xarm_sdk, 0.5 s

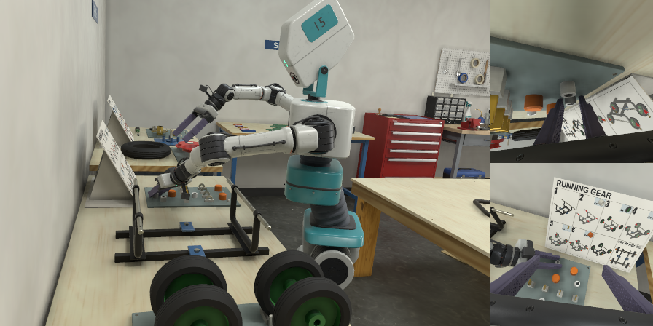R 579 -144 241, 59 39 -71, 55 -84 0, 128. L 644 -44 20, 66 -49 -57, 60 80 -1, 31. Base. Camera 105 1524 533, 12 -97 -22, -99 -14 8
right.set_servo_cartesian([579.2, -144.3, 240.7, 179.8, -45.1, 33.5])
right.set_gripper_position(850)
left.set_servo_cartesian([644.1, -43.8, 19.8, -179.3, 55.0, 144.0])
left.set_gripper_position(204)
base.move(0.0, 0.0, 0.0)

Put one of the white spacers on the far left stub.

right.set_servo_cartesian([579.2, -144.3, 240.8, 179.8, -45.1, 33.5])
left.set_servo_cartesian([644.1, -43.8, 21.8, -179.3, 55.0, 144.0])
left.set_gripper_position(0)
